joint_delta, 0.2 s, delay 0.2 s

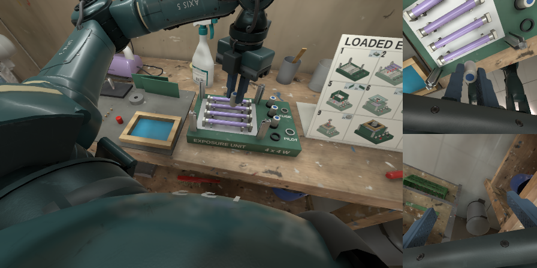R joints 104 92 -83 131 -77 106 -110, 289 -367 162, 1 -1 -100, 49 87 0, 110. L joints 98 45 -79 109 -79 104 53, 414 174 175, -1 1 -100, -23 -97 0, 19. Torso joints 381. Base. Head 36 50. Camera 92 45 424, 52 38 -77, 59 -81 0

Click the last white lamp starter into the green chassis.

R499500499500499498499500 L531318450346498458487481 T501 B500500500 E499500
